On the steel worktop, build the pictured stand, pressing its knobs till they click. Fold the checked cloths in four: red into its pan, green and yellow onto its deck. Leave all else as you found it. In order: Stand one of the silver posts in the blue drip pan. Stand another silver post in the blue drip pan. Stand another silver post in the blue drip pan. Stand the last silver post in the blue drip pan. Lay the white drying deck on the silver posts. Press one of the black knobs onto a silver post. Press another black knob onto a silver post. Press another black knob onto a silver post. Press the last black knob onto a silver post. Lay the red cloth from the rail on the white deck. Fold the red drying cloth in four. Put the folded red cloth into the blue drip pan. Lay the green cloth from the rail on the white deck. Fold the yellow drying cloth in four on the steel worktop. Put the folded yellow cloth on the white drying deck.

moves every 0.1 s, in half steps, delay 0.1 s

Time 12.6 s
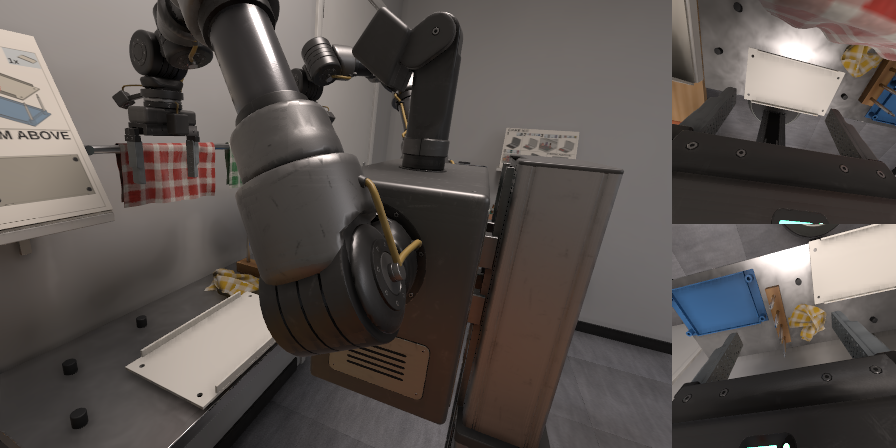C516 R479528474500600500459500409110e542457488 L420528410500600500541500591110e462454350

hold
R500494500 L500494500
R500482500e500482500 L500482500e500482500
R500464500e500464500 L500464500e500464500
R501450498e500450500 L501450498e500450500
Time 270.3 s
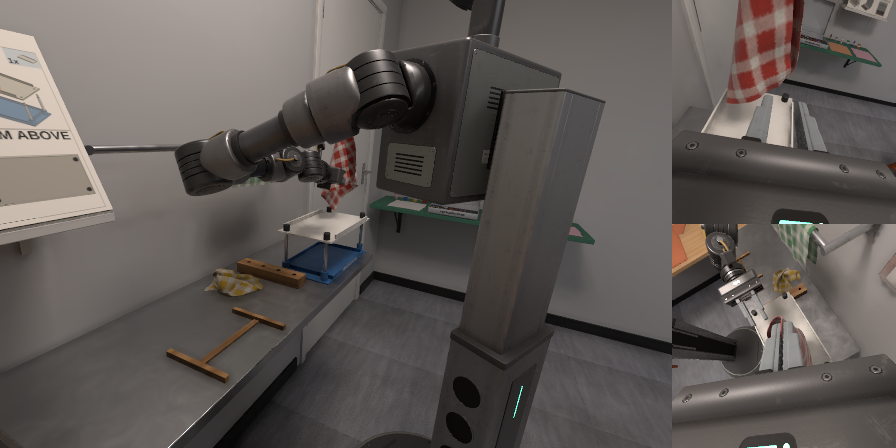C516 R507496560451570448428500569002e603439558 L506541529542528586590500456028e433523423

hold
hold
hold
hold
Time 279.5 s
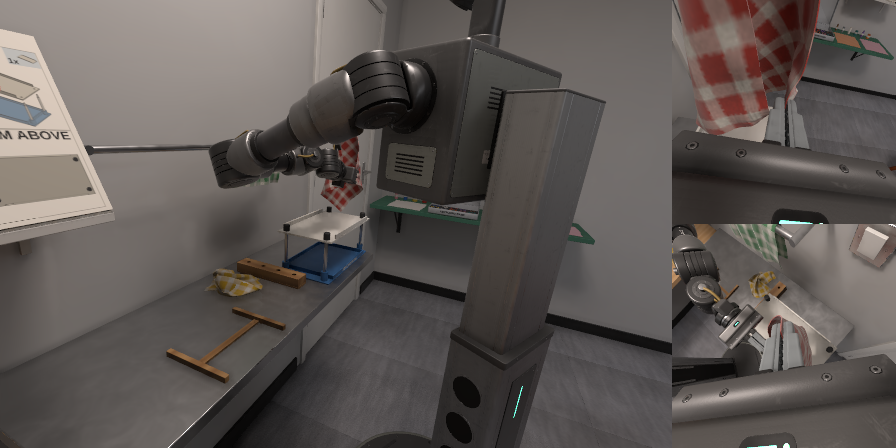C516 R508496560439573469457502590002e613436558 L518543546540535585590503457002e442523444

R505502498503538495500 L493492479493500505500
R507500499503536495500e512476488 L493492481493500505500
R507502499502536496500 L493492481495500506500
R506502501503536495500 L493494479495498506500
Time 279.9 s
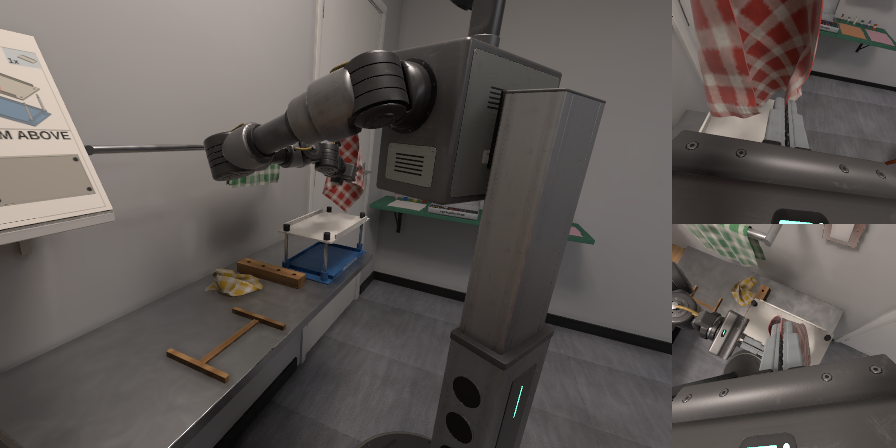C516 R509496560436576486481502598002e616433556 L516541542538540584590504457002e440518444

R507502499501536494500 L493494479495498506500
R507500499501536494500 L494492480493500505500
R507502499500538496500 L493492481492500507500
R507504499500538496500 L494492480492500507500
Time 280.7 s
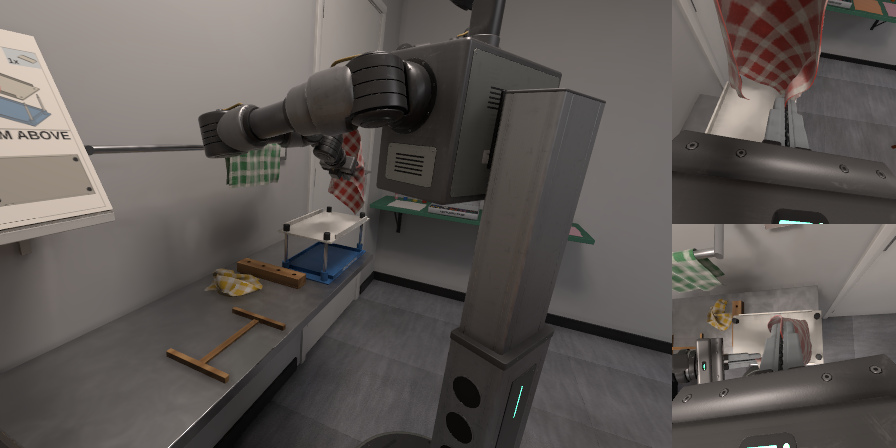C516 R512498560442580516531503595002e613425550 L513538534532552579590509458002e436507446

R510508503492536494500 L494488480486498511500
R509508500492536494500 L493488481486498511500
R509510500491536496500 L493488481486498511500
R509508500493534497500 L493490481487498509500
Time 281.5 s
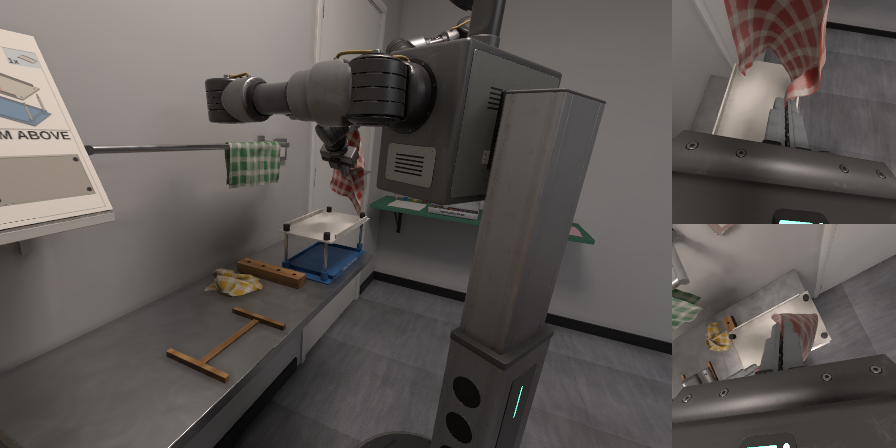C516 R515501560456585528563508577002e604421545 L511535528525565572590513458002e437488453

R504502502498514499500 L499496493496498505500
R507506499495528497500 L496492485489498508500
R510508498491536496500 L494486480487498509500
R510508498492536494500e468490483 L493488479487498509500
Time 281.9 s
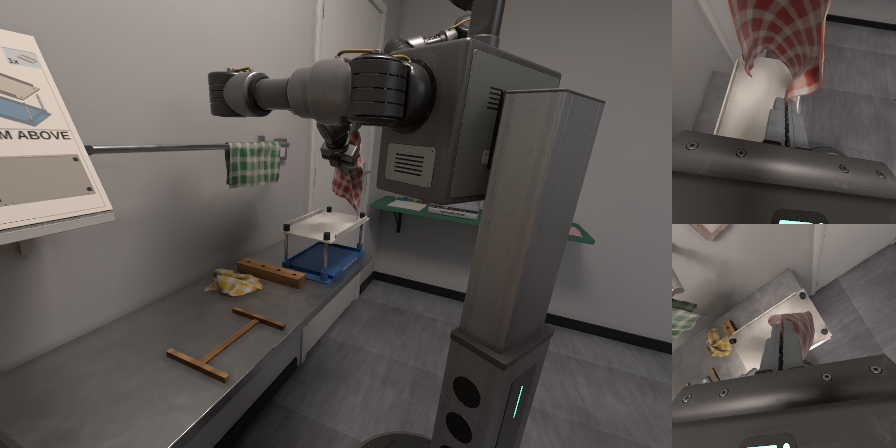C516 R516502560460586531572509569002e602420544 L511534527522569569590514458002e438484454

R512508499492536494500e467490480 L493488479486498511500
R510510498492536494500e467492482 L493488481486498511500
R510510498491536496500e471498486 L493486481486498511500
R512510499491536496500e473500491 L493486481486498511500
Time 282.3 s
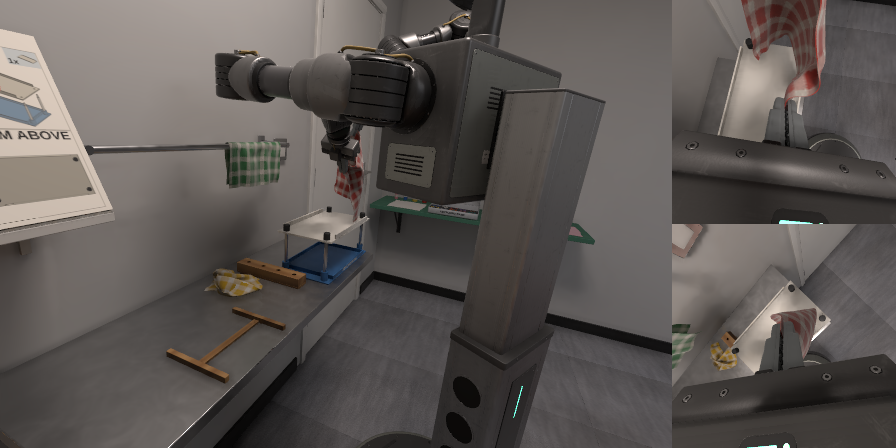C516 R518504560471590534587509549002e596419541 L509531523516576563589516458002e441474458

R512512497488534497500e478504496 L494486480484498510500e522440510
R512514497486534498500 L493486481485496508500e521438508
R514518498483532498500 L493484481483496507500e521436503
R514520498482532500500 L493484481481498507500e521440501
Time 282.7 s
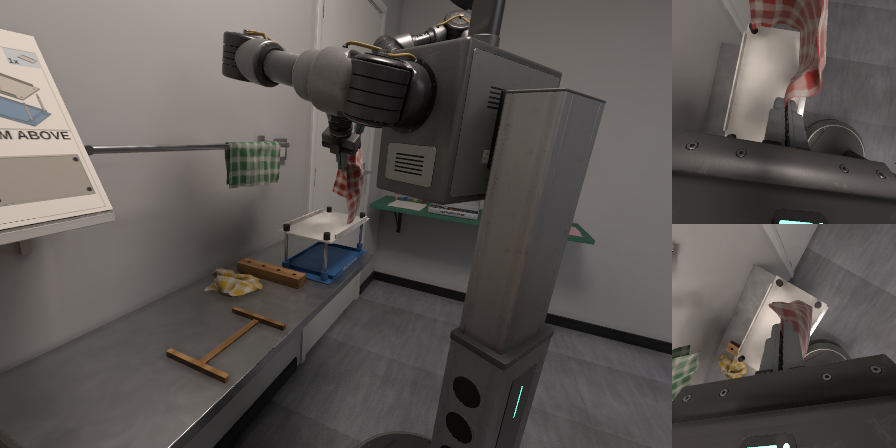C516 R520506560481593532596511526002e592419540 L508529519510583555589517458002e445463460

R514520498481532502500 L495484482480498506500e522442500
R515522496481532502500 L495484482480498506500e522446500
R515522496479530501500 L496482480481496507500e524450501
R514520498479530501500 L493482481481496507500e523450498
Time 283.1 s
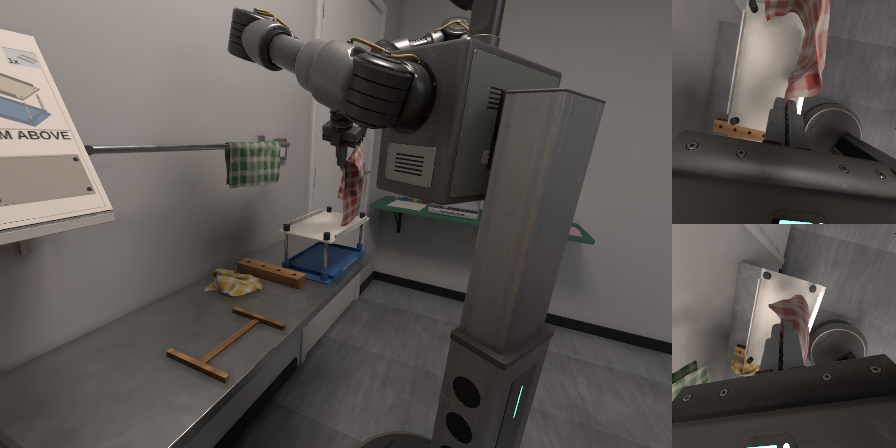C516 R523510559486596523599514503002e592423543 L507526515506590544589515457002e449452460

R514520498479530501500 L493484481481498507500e524452496
R512520497481532502500 L493482481480498506500e526452497
R512520497481532502500 L494482480480496506500e526456497
R512520497481530502500 L494482480481496507500e526458497
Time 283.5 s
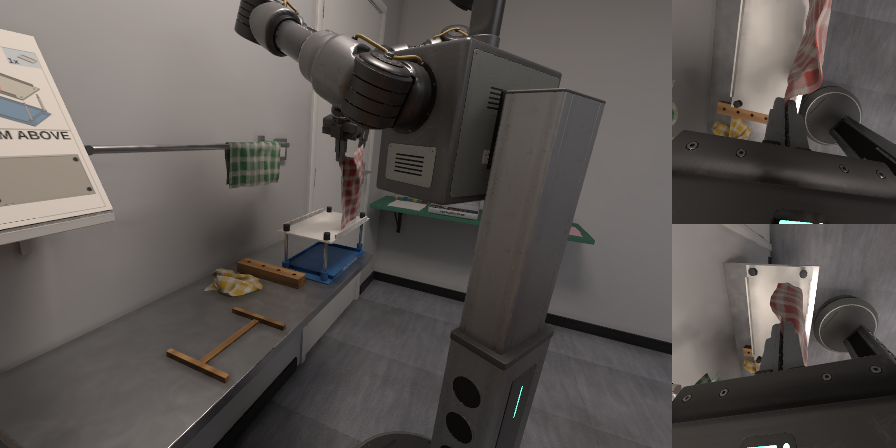C516 R526514559489599513597513480002e593427547 L506522511501595532589513457002e454442459

R512518497481526502500 L495484482484498506500e522470500
R510514498484524501500 L496484485485498504500e518476500
R507510499488518501500 L498490490488498503500e515480501
R504508497493512501500 L496494494e514480498
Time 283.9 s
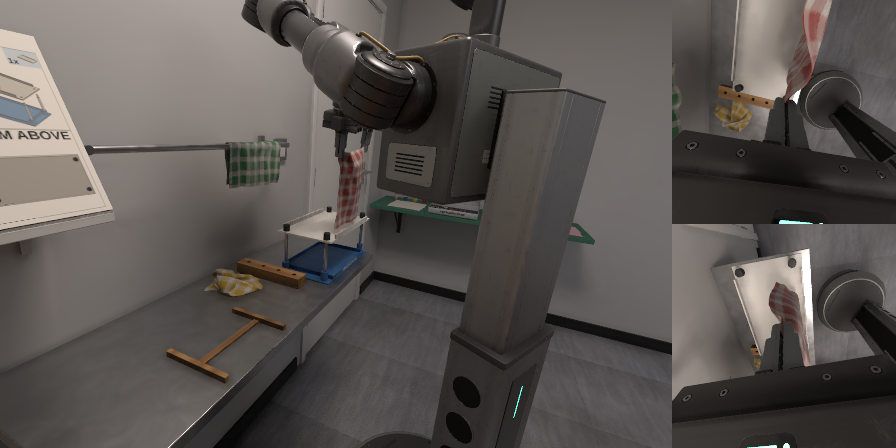C516 R528518558489599503592511462002e596431551 L505519508498598521590511458002e458435459

L497498496497500501500
R501500498498502499500 L499498497
hold
R500500500
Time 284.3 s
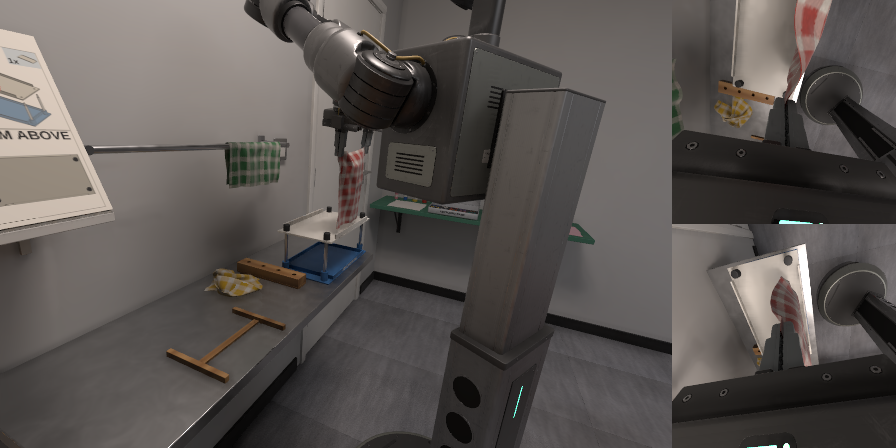C516 R528518558489599501590510458002e597433552 L505518507497598519590511457002e460433458

hold
hold
hold
hold
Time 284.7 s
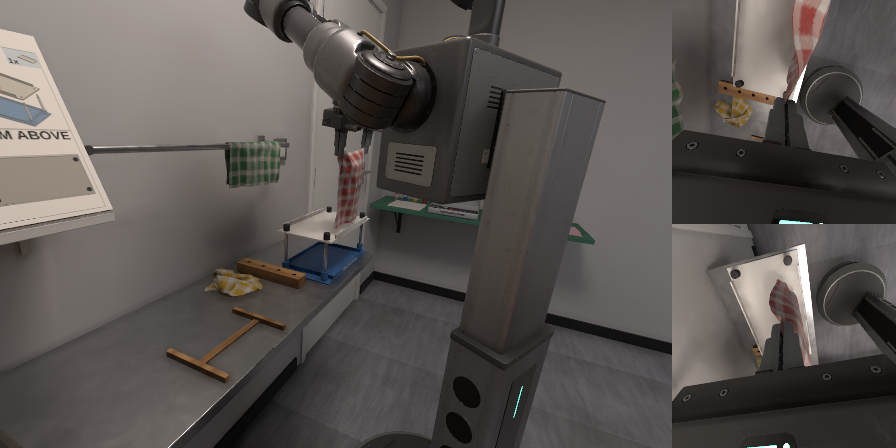C516 R528519558489599501590510458002e596433552 L504518508497598519590511457002e460433458

hold
hold
hold
hold
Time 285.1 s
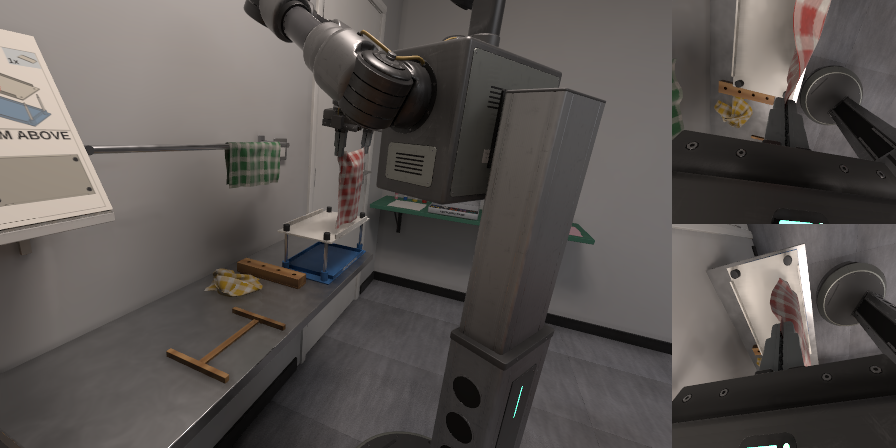C516 R528518558489599501590510458002e596433552 L504518508497598519590511457002e460433458

hold
hold
hold
hold
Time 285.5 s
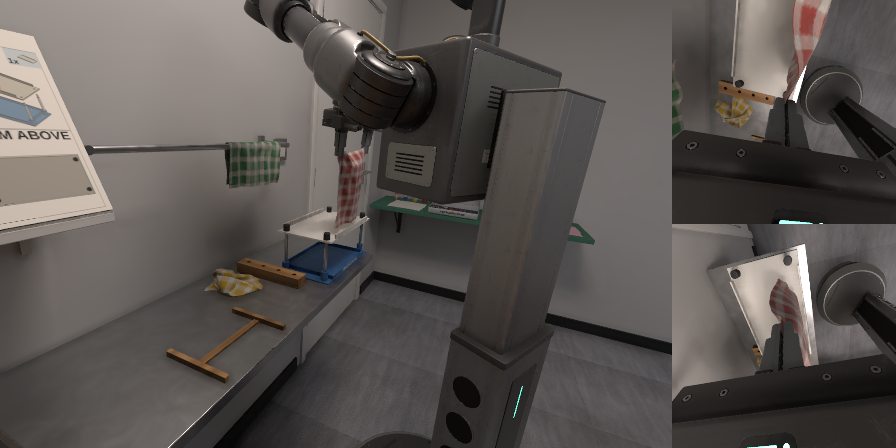C516 R528518558489599501590510458002e596433552 L504518508497598519590511457002e460433458

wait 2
R500504500 L501500498497500501500
R500510500 L500502496496500500500
R502520501499502497500 L497508492494498499500
R499526502498502495500 L494512490492498498500
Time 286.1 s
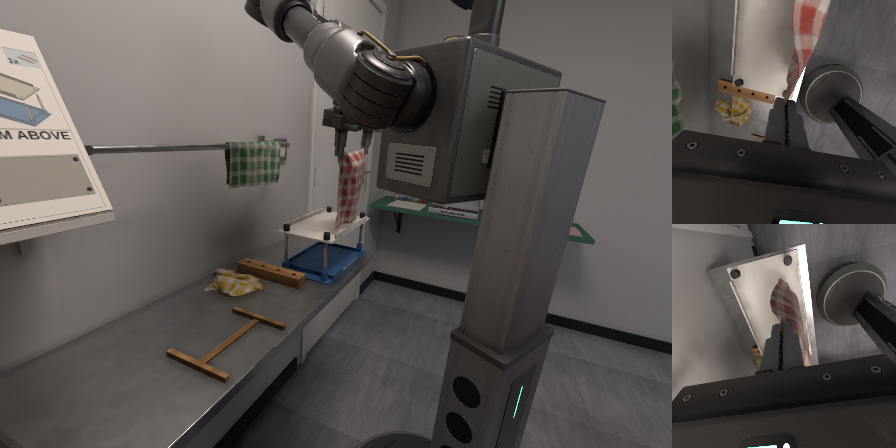C516 R528519558489599501590510458002e596433552 L505519507497598517590510457002e460433459

R494530504 L490518493492500498500
R488530506500500496500 L486522498495500497500
R485528508499500497500 L483526503497500496500
R480526508499500497500 L480524508
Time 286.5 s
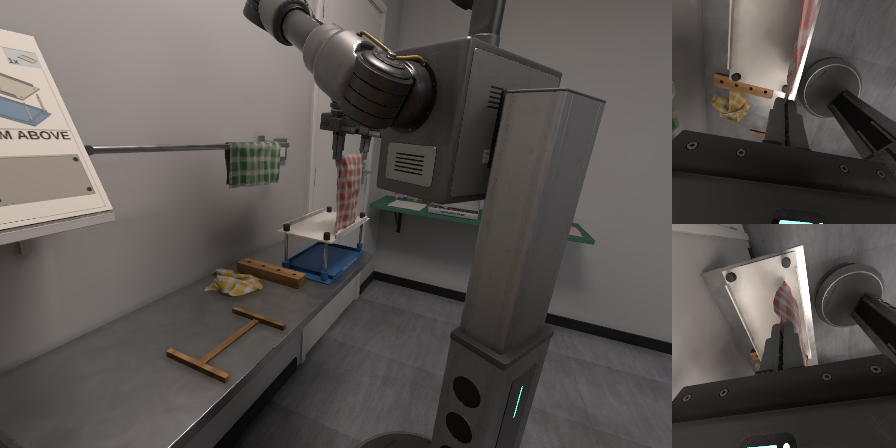C516 R527525559492600500590507457002e593436553 L503522506498599513590507457002e459435459

R478524509 L480524510498500499500
R478526509 L478524509
R480524510500500500500 L478524509
R479524512 L477522511501500498500
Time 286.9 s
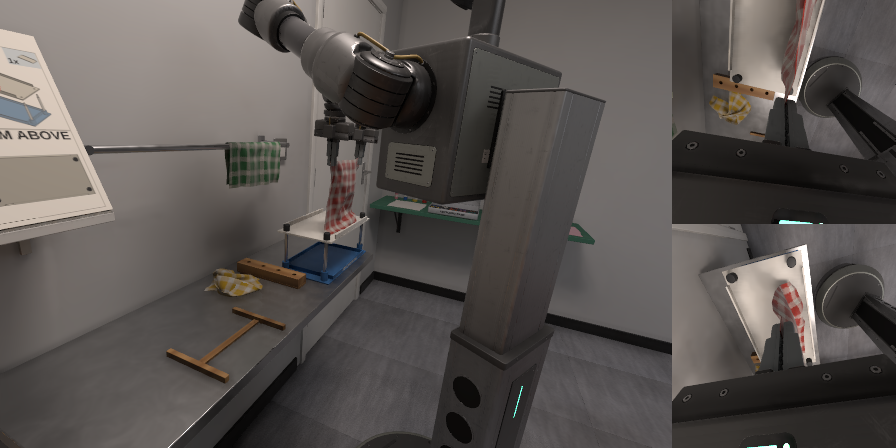C516 R523530561494600499590506457002e587440553 L499527508499599511590505457002e456440460

R477522511499500497500 L477524511
R475524510 L475524510
R475524510 L477524511
R475522510 L477524511
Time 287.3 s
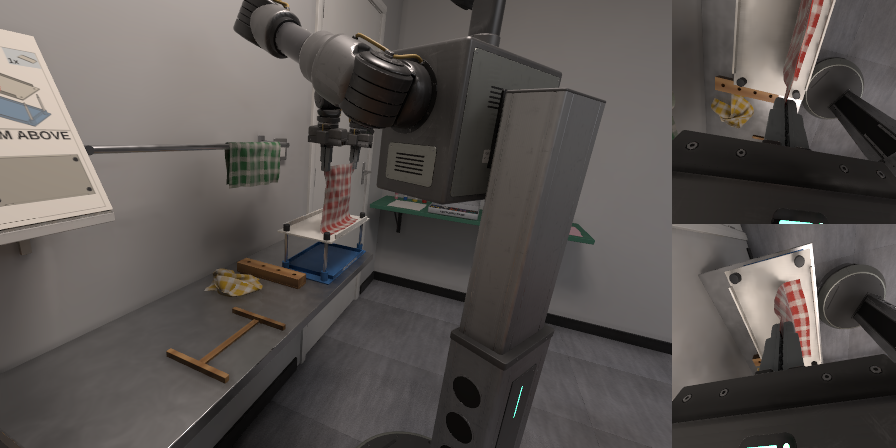C516 R519535563495600499590504457002e581444552 L494532510500599511590505457002e453444460

R478522509 L477522511
R480522510 L478522509
R479522512 L478522509
R475524510 L477524511
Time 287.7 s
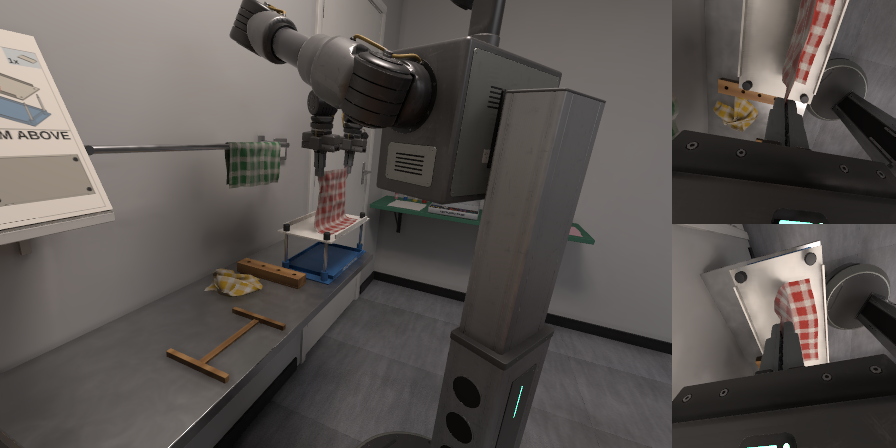C516 R514539565495600499590504457002e576449551 L489536512500599511590505457002e451448460

R474524512501500503500 L475524510e496512500
R475524510 L477522511
R477522511 L477522511501500503500
R477522511502500501500 L477522511
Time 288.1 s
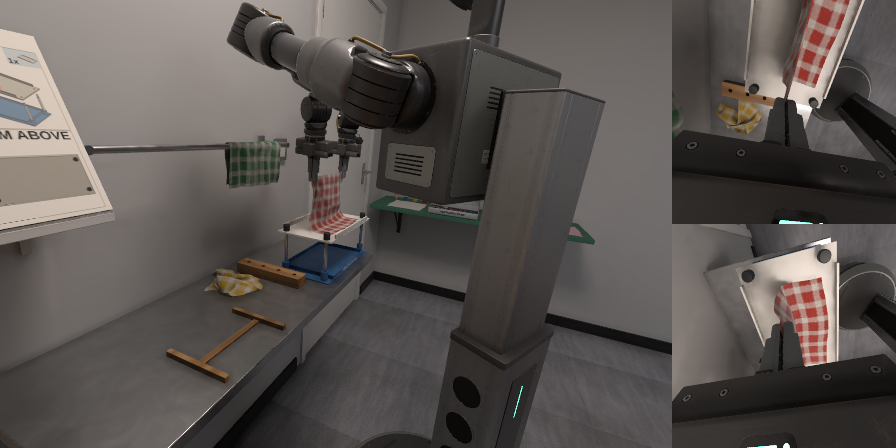C516 R509544567494600499590505458002e571453550 L485541514500599512590505457002e450450460

R477524511501500503500 L477524511
R477522511 L475522510502500501500
R477522511501502503500 L478522509
R478520509 L480520510501500503500
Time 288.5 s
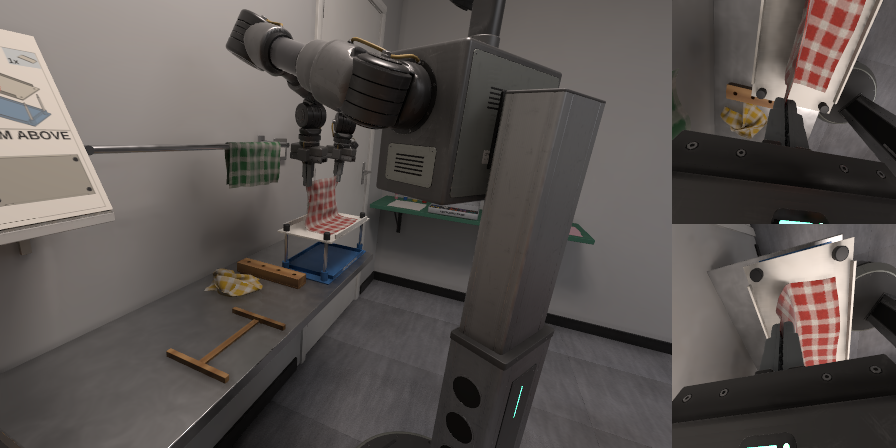C516 R505549570493600499590506458002e566458549 L480546517499599512590506457002e449454461

R483516507502500501500 L485516508
R489510504 L489510504
R496504503502500501500 L495504502
hold
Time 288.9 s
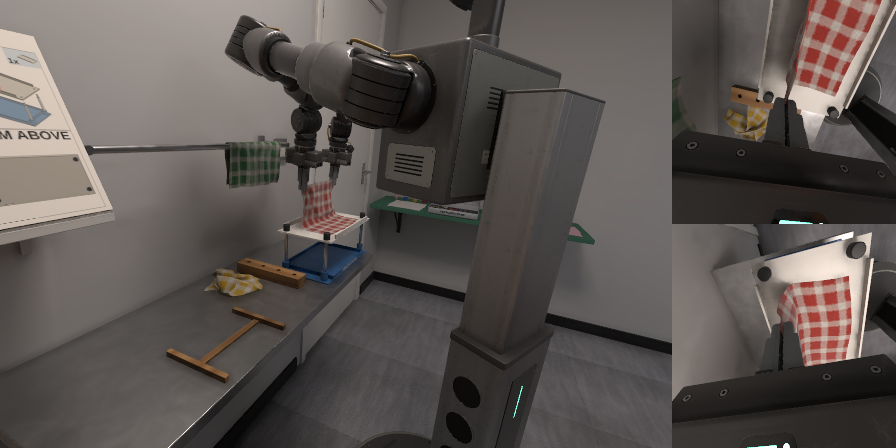C516 R501552571492600500590507457002e562462547 L477549518498599512590507457002e449456461

hold
hold
hold
hold
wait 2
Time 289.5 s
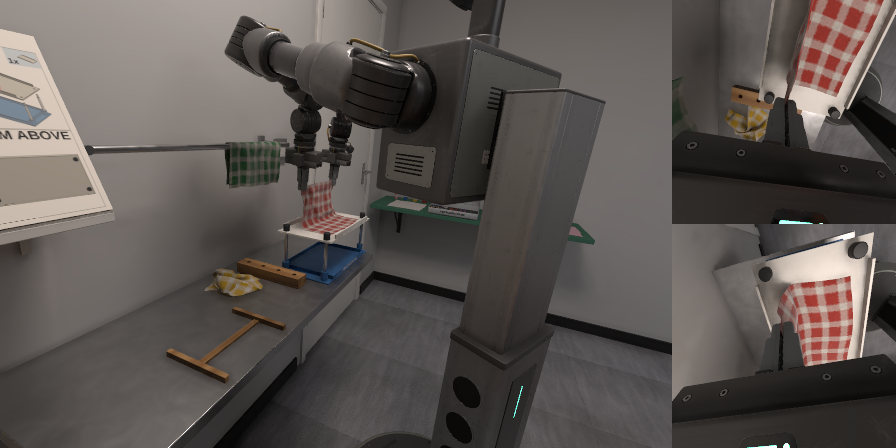C516 R501552571492600500590507457002e562462547 L476549518498599512590507457002e449457461

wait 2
R500504500501500503500 L502504501501500503500
R502510501502500505500 L502510501502500505500
R504518502503500508500 L504518500505500509500
R506522501504500511500 L507522499506500512500
R510524498505500513500 L512524497507500512500
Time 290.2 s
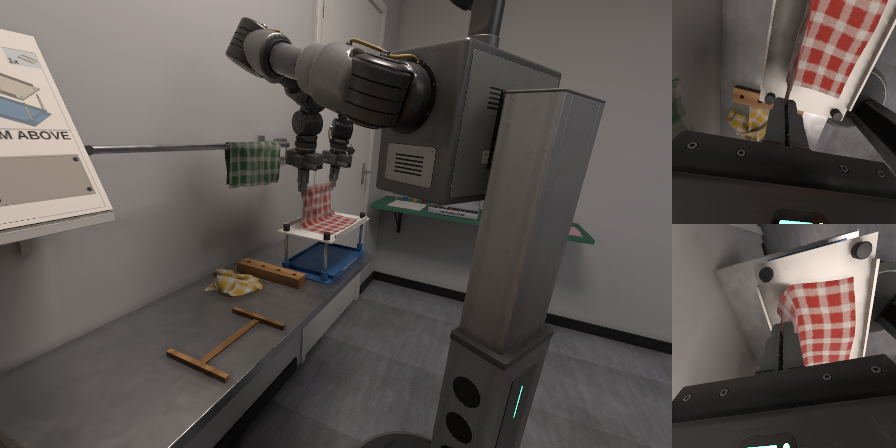C516 R501554571489599502590511458002e565463549 L477551518495599514590510458002e449457462

R513520495505500513500 L516522494507500512500
R520516492505500513500 L520518492506500512500
R521514488506500512500 L523514489506500512500
R524514487504500511500 L524514487506500512500
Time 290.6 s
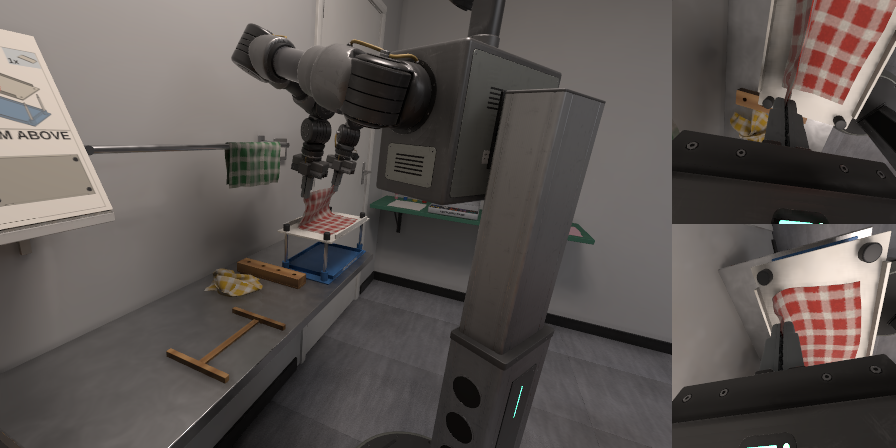C516 R503558571481598505589520458002e573464555 L479555518487597518589520458002e452459466

R523514489505500509500 L524516487504500511500
R522516491503500508500 L523516489503500508500e526504524
R521518488503500508500 L523518489504500506500e525502521
R521518488503500508500 L521518488504500506500e524506520
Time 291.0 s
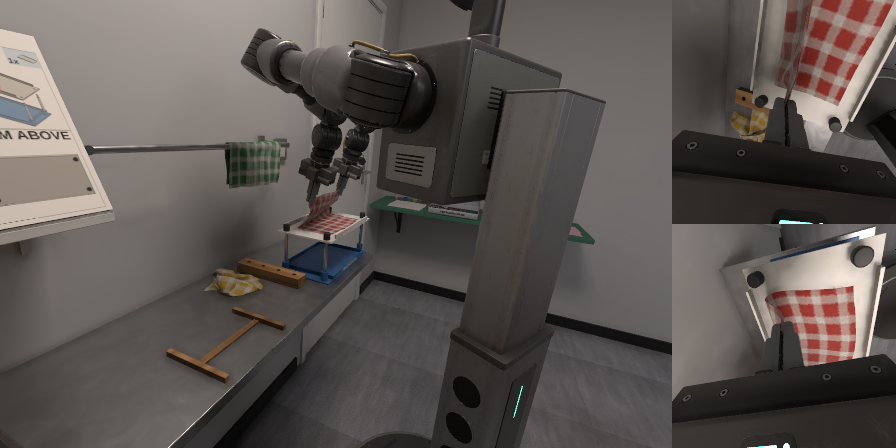C516 R508561568474596508587527459002e581465559 L484558515480596521587527459002e456460470

R524518487504500506500 L521518488504500506500
R523518489502500505500 L523518489504500506500
R523520489502500505500 L524520487502500505500
R520520490502500505500 L523520489502500505500
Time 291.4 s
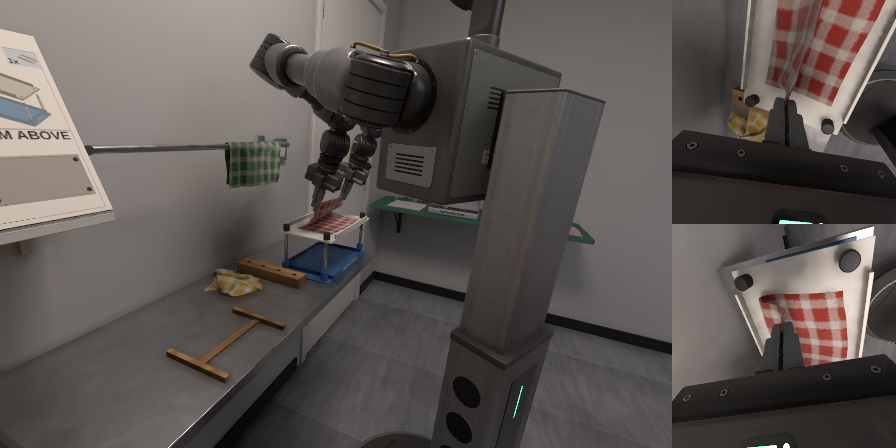C516 R513565566470595510586531459002e587467562 L488562513476594523586532460002e461462474

R520522490502500505500 L520520490502500505500
R519524489503500504500 L518524491502500505500
R518526491503500504500 L518526491
R515524492 L518526491501500503500
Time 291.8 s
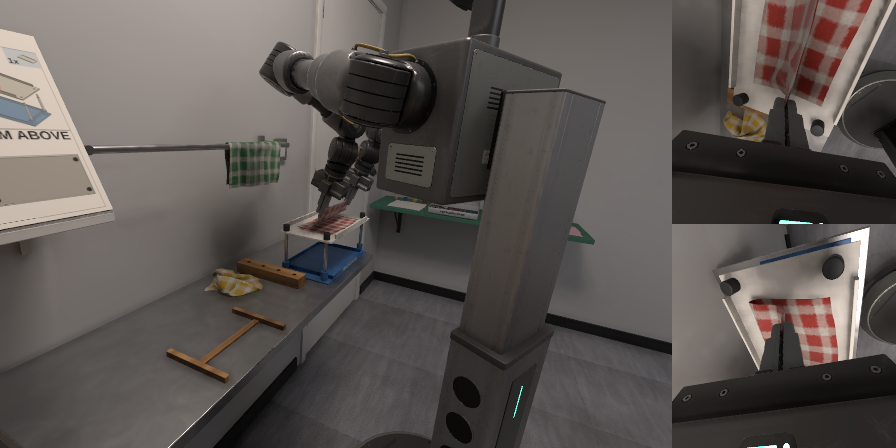C516 R517569564467594511585535460002e591470564 L493566511473593524585535460002e466465478

R517526493501500503500 L516526490501500503500
R515526492501500503500 L515528492501500503500
R514524494501500503500 L515528492501500503500
R512522494 L514528494
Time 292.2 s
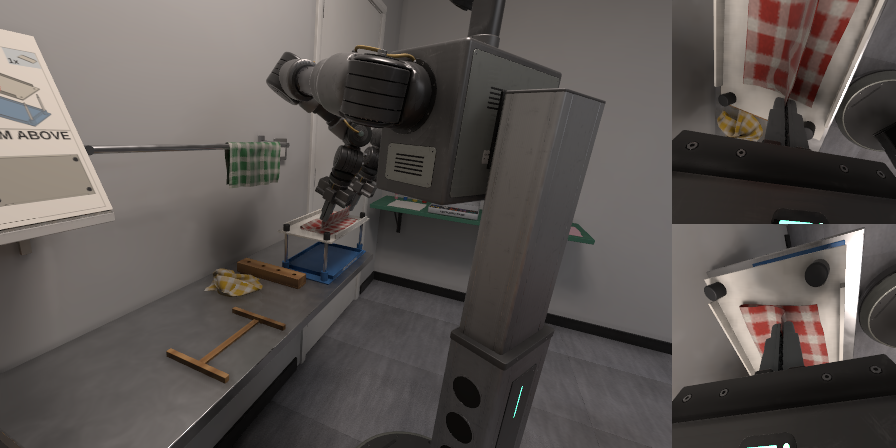C516 R520574563465593512584537460002e594474565 L496572509471593525584537460002e470470481

R509520495 L514528494
R508520497 L512528494
R505516498 L510528494
R504512500 L507520495
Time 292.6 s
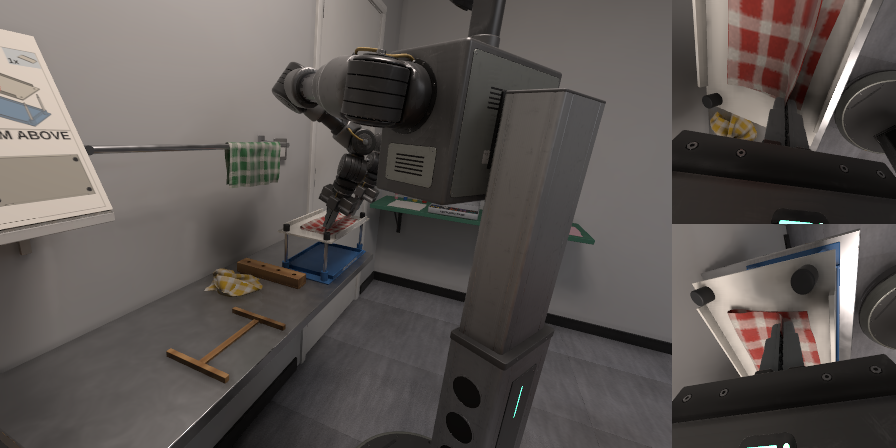C516 R522578562465593512584537460002e595477566 L499577508471592525584537461002e473476483

R503508499 L506514496
hold
hold
hold
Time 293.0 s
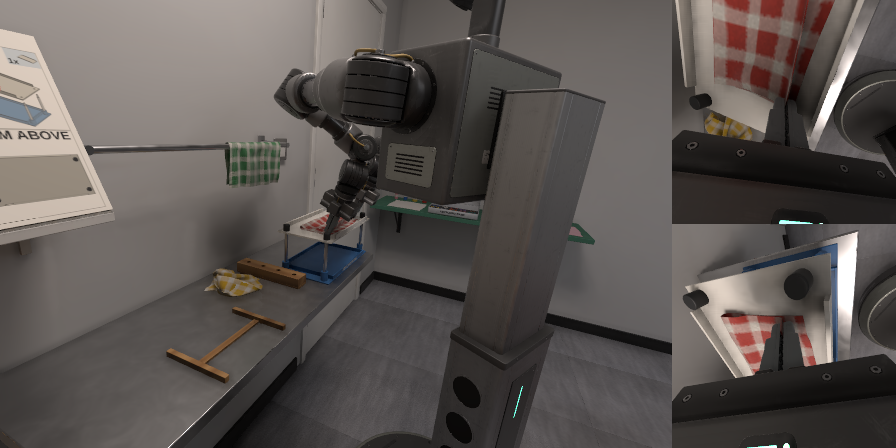C516 R522581562465593512584537460002e595479566 L500581507471592525584537460002e474479484

R500500500
hold
R500500500500500500510 L500500500500500500510
R500498500500500500506 L501498498500500500506e507492503
R501496498500500500511 L501498498500500500511e507492503
L501496498
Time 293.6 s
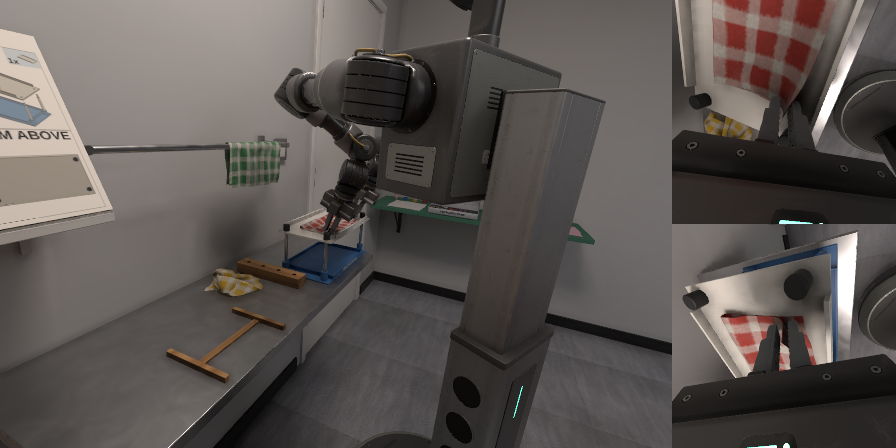C516 R522580562465593512584537460012e595479566 L500580507471592525584537460012e474478484

R503496499500500500504 L501496498500500500505
hold
R500496500 L500498500
hold
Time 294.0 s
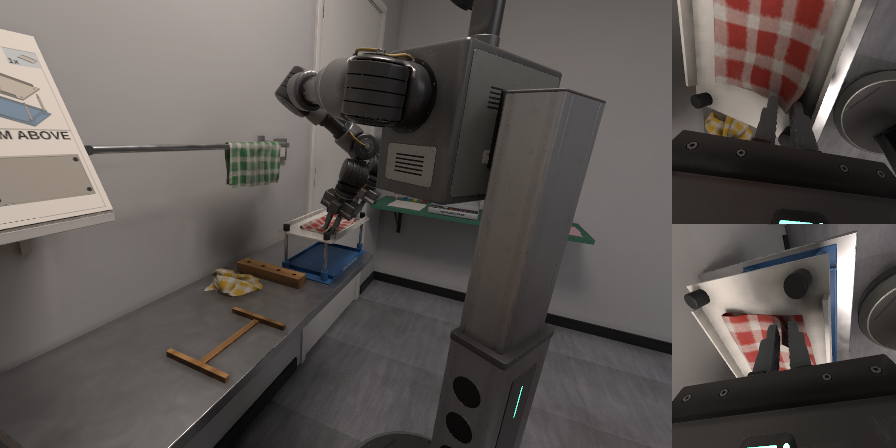C516 R523580562465593512584537460016e596478566 L500580507471592525584537460016e474477484

hold
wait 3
R503494499 L502494496
R506486496500500500504 L504488495500500500504
R511472496 L507478495
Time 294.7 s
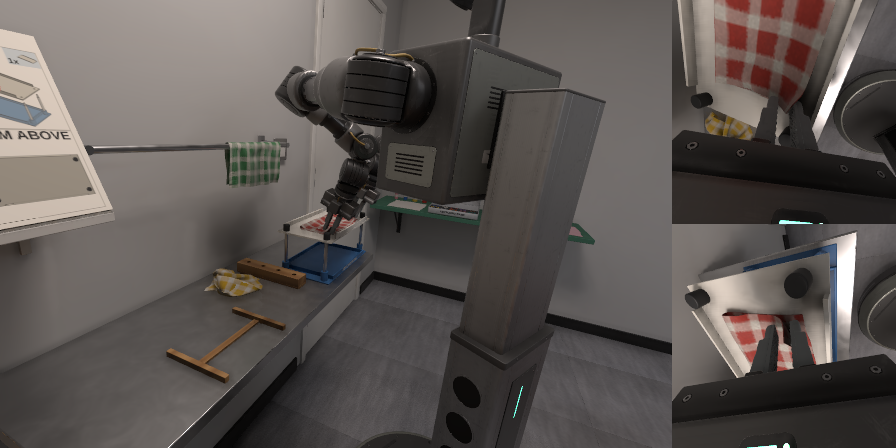C516 R523579561465593512584537460016e596478566 L500579507471592525584537460016e474477484

R514464494499504502507 L511472496500502500507
R515464492497508501500 L509470500497508501500
R514470489495514502504 L506474505493514501504
R508480488494522504500 L501482516489522499500
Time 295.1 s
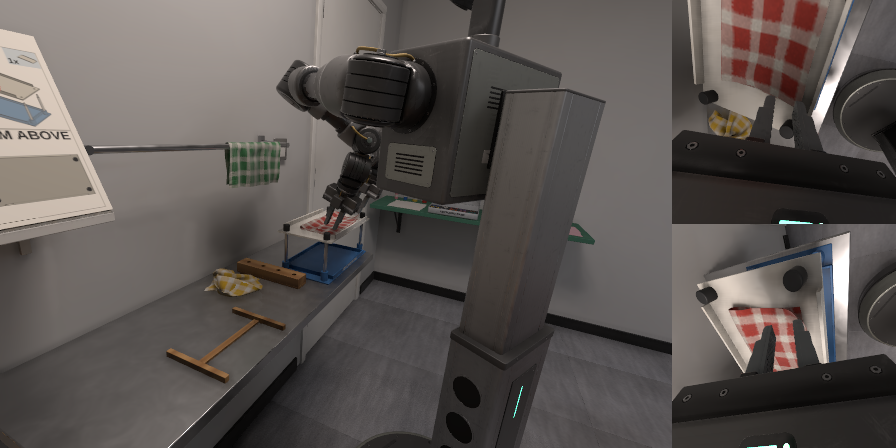C516 R525573560464593513583537458023e599474567 L502575506471592525583537459023e475473484

R503490488492528503503 L499490526486526498503
R500498487490530502500 L497496530485530499500
R499498488489530504504 L496496531485530499504
R500498487488532506500e494502499 L497496530485532499500
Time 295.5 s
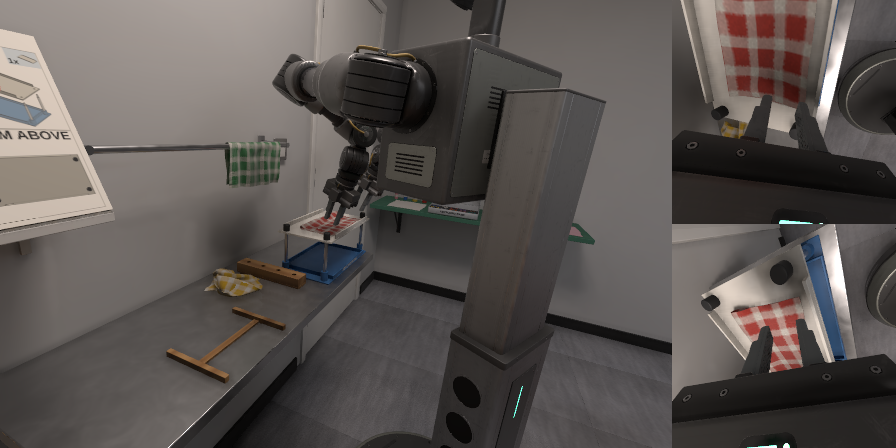C516 R526570558465593514573536443030e600473567 L502572510475595522575533442030e472470483

R503498488489532504503 L497496530485530499503
R502496487491532505500 L497496530485532499500
R502498487491532505504 L495496529485532499504
R500498487489532504500 L494496531486532498500
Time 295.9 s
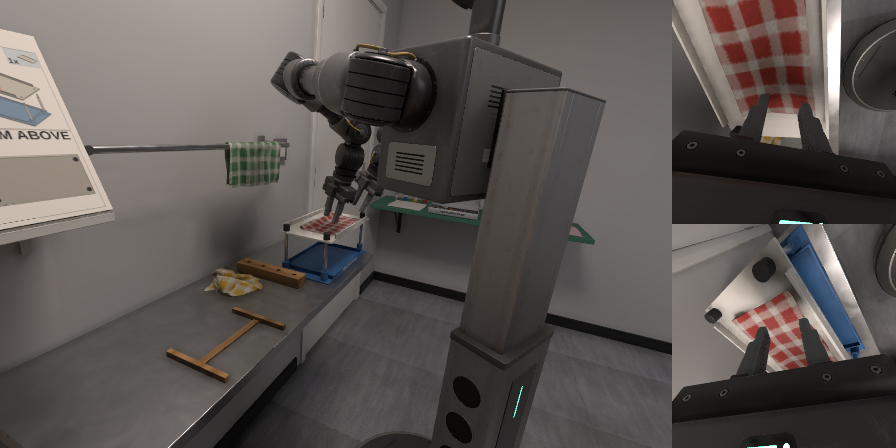C516 R527570556465593515558534426037e599473567 L501571516480597516560525424037e472469482

R500498487489530504500 L494496531486530498500
R498500486489532504500 L494496531486530498500
R496502485489532504505 L495498529488532497505e513490504
R492504480489532504500e478502494 L493502528491532496500
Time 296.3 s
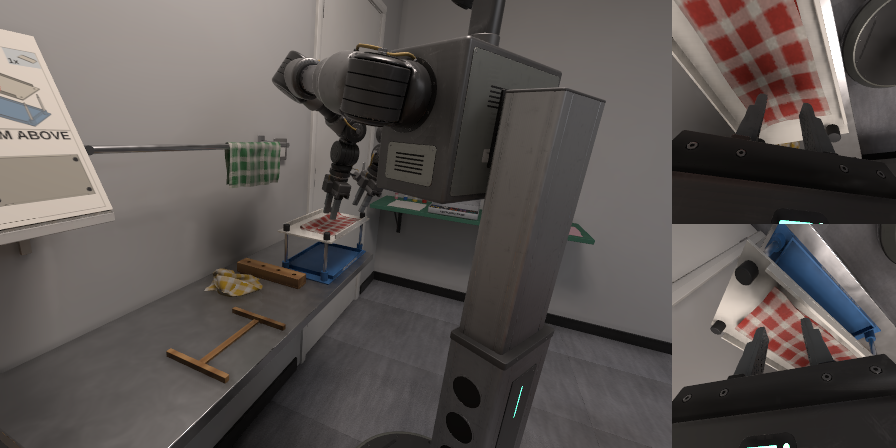C516 R527570553466593516539529413041e598475567 L500571522484598510543516411041e473468483

R489504477489530504503 L491504529492534494503
R483504474489530504500 L489504528494532490500
R483506474489530504500 L486506529495532491500
R483508474489530504500 L486506529495532491500
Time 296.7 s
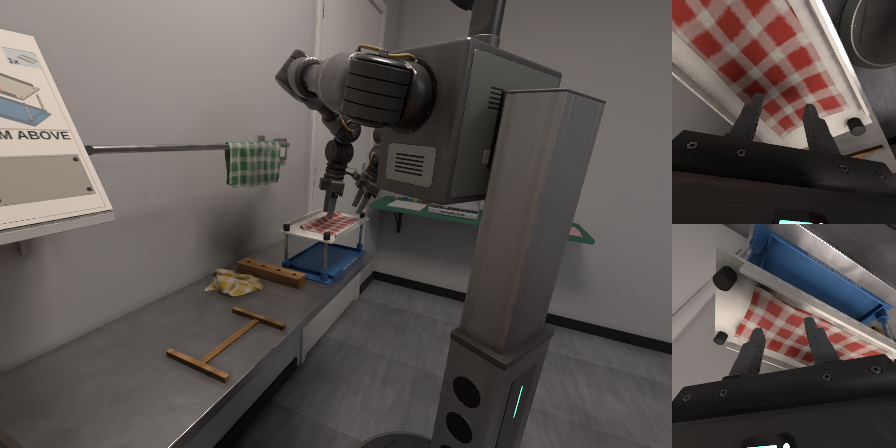C516 R524571549467593516518523405049e594476566 L498571528490599506522509403049e474468483

R483508474489530504505 L489506528495534491505
R483508474488530506500 L489504528496534489500
R483506474488530506503 L491504529496534489503
R483506474489532504500 L487506527495532491500
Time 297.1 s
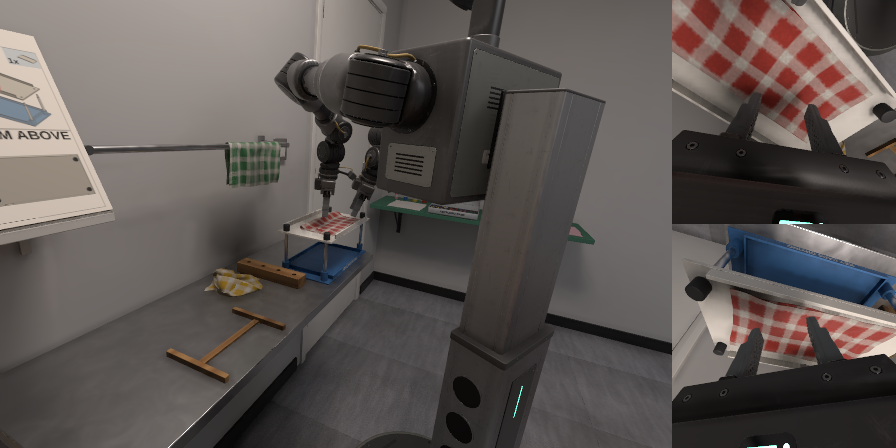C516 R521572544467593516498516401054e588478564 L496572534498600505500505400054e474469483

R483506474488530503500 L489506528495532491500e515524510
R483508474488530503500e470506488 L487506527494532490500e513534511
R483506474489530504500 L489506528494532490500e520536514
R484506477491528505500 L490504526495530491500e526532515
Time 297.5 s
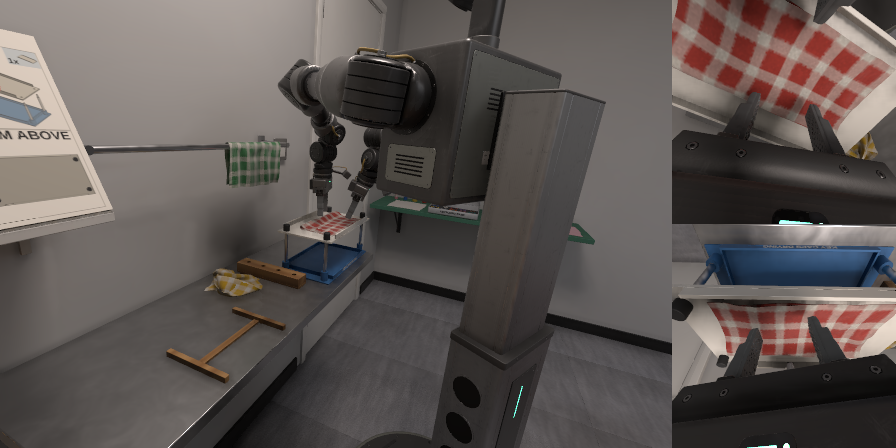C516 R518574539468594515476508403057e583481562 L494574539505600500478501402057e477474485

R488506479491524505503 L490506522496528494503e532528516
R492504485492520503500 L492502516498520495500e526522510
R494502490495512502500 L497502510499514497500e519516507
R496502494497506501500 L497500505e509508504
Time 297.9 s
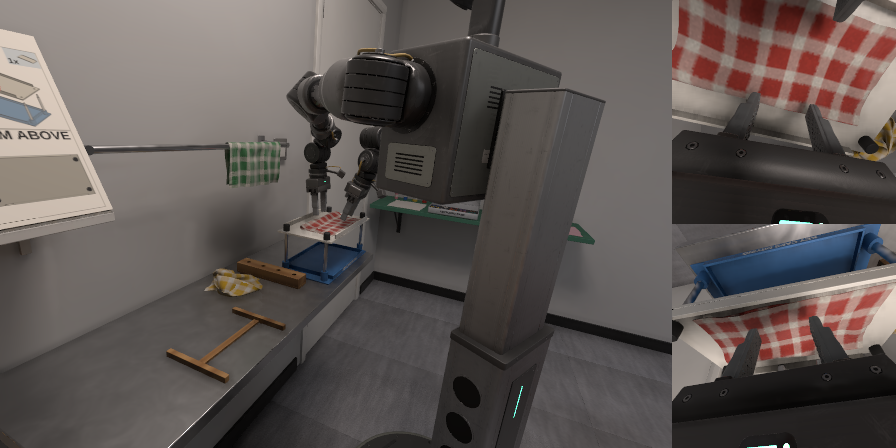C516 R515575535469594515460501408060e579482560 L492574544510599496460500408060e482479488

Le504504502
L500498500500500500500
hold
hold
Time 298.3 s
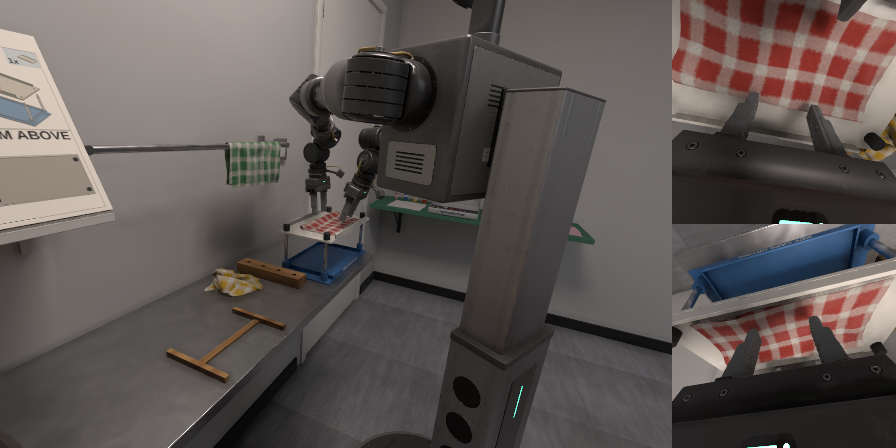C516 R515575534469594515457500410060e578483560 L491575544511599495458500409060e484481488

L500500500
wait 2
R498502499 L500504500
R497506501 L501508503
R495512502 L501514503
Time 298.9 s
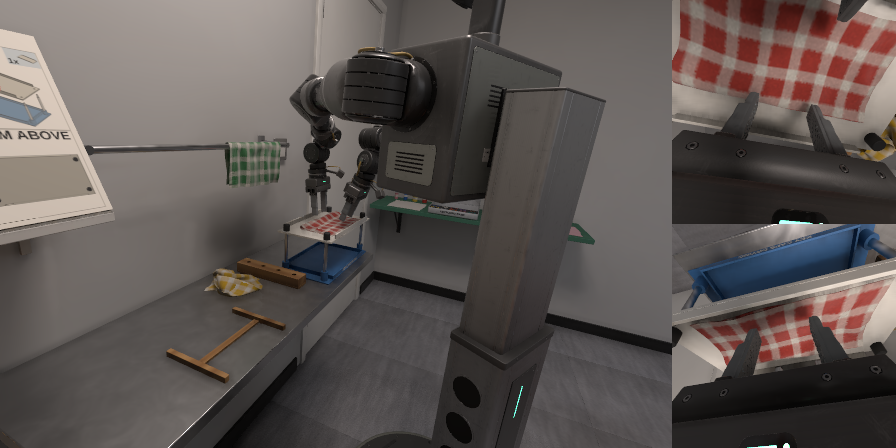C516 R515575534469594515457500409060e579483560 L491575545511599495458500409060e484481488

R495516502 L502518505
R495518502 L502520505498500499500
R495518502 L503522504
R495514502 L501518503
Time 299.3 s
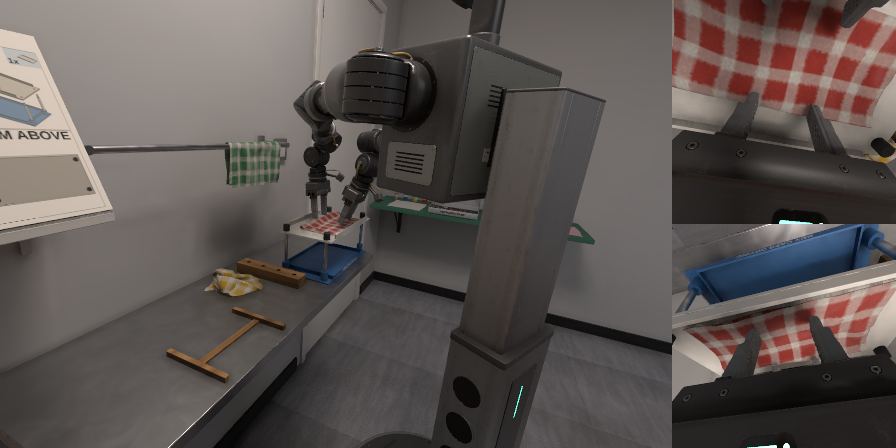C516 R514578535469594515457500409060e578485559 L492579545511599494457500409060e486484489

R496510500501500498500 L501512503
hold
hold
L500500500
